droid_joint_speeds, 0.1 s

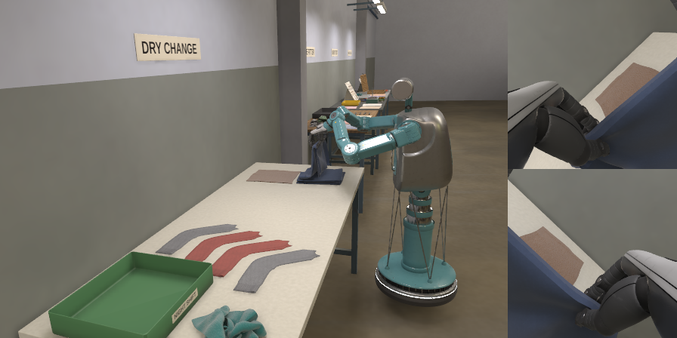R joints 88 25 -63 101 38 -93 60, 610 -96 1032, 18 0 -98, 98 1 18, 3, tips 14 32 125, 22 49 125, 1 50 126. L joints 77 16 -48 100 26 -101 50, 608 88 1031, 17 0 -98, -98 0 -17, 4, tips 14 -33 125, 21 -51 126, 3 -52 126. Torso joints 249. Base. Camera 93 2385 1539, 36 -90 -26, -93 -36 -5

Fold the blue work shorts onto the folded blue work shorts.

[0.28, -0.29, 0.10, -0.82, 0.24, 0.08, -0.45, 1.00, 0.000, 0.000, 0.000, 0.000, 0.000, 0.000, 0.000, 0.000, 0.000, 0.40, -0.24, 0.07, -0.82, 0.18, 0.10, -0.33, 1.00, 0.000, 0.000, 0.000, 0.000, 0.000, 0.000, 0.000, 0.000, 0.000, 0.000, 0.000, 0.000, 0.00]
